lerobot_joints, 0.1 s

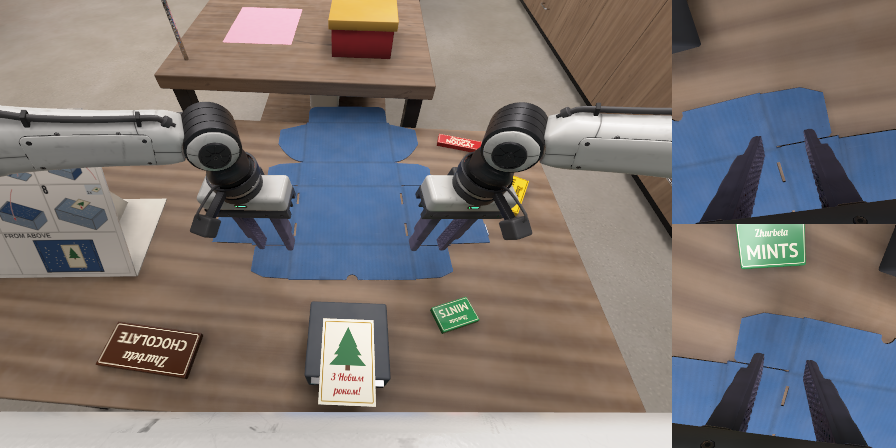R joints 87 46 -106 107 83 -65 57, 448 -171 57, 7 13 -99, -9 99 12, 44. L joints 86 36 -104 103 82 -66 63, 451 113 54, 7 -13 -99, 12 99 -12, 44. Torso joints 373. Base. Head 0 55. Camera 142 0 551, 57 0 -82, 0 -100 0
{"right_j1.pos": 87.3, "right_j2.pos": 45.5, "right_j3.pos": -106.0, "right_j4.pos": 106.8, "right_j5.pos": 82.6, "right_j6.pos": -65.0, "right_j7.pos": 57.5, "right_grip.pos": 34, "left_j1.pos": 85.8, "left_j2.pos": 35.9, "left_j3.pos": -104.3, "left_j4.pos": 103.3, "left_j5.pos": 81.6, "left_j6.pos": -66.3, "left_j7.pos": 62.7, "left_grip.pos": 35, "t1.pos": 372.5, "forward.pos": 0.0, "left.pos": 0.0, "turn_left.pos": 0.0, "pan.pos": 0.1, "tilt.pos": 54.9}

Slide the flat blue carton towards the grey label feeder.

{"right_j1.pos": 87.2, "right_j2.pos": 44.3, "right_j3.pos": -105.7, "right_j4.pos": 104.4, "right_j5.pos": 86.3, "right_j6.pos": -68.0, "right_j7.pos": 60.5, "right_grip.pos": 34, "left_j1.pos": 85.6, "left_j2.pos": 34.4, "left_j3.pos": -103.6, "left_j4.pos": 100.8, "left_j5.pos": 85.4, "left_j6.pos": -69.3, "left_j7.pos": 66.2, "left_grip.pos": 35, "t1.pos": 372.5, "forward.pos": -0.1, "left.pos": 0.1, "turn_left.pos": 0.0, "pan.pos": 0.1, "tilt.pos": 54.9}
